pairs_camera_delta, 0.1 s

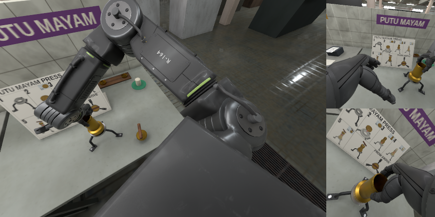R -345 51 493, 0 58 81, -46 -72 52, 43, tips 14 11 105, 19 67 105, 5 66 105, -9 36 47, -18 35 43. L -470 204 281, 43 -6 90, 79 50 -35, 81, tips 13 10 103, 18 -89 104, 3 -90 105, -11 -90 102, -24 -88 86. Base. Camera 628, 0 -57 -82

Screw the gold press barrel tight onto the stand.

R: position x=-2 y=+2 z=-2 rotation rx=+1.0 ry=+19.9 rz=+28.2 grip=-15 thumb thumb_x=+5 thumb_y=+34 thumb_z=-10 index index_x=-1 index_y=-18 index_z=-3 middle middle_x=+0 middle_y=-16 middle_z=-4 ring ring_x=+0 ring_y=+0 ring_z=+0 little little_x=+0 little_y=+0 little_z=+0 | L: position x=-1 y=+1 z=+0 rotation rx=+0.1 ry=+0.0 rz=+0.0 | base forward=+0 left=+0 turn_left=+0.0
